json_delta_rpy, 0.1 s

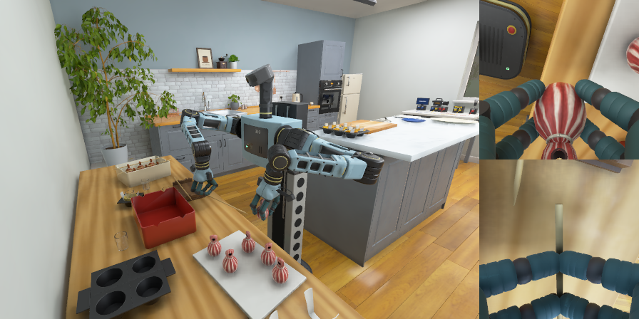R 406 12 56, 0 2 -100, -98 -22 0, 0, tips 19 -6 109, 19 6 109, -19 6 109, -19 -6 108. L 323 326 100, 8 -24 -97, 96 28 1, 23, tips 19 20 130, 19 -19 130, -19 -21 131, -19 21 131. Base. Camera 773 888 540, -51 -80 -32, -84 54 -2

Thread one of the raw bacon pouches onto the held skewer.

{"left": {"position": {"x": -1.0, "y": -0.8, "z": -12.7}, "grip": 0.07}}
